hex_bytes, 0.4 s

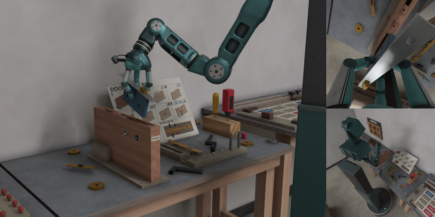R -93 292 1435, -4 100 -3, 78 5 62, 7, tips 0 -22 152, 6 3 146, -6 3 146. Base. Camera 592, 0 23 97, 100 0 0

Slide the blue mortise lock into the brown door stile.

81E80C8EF80261F819FFF800800800800800800800800800800800800
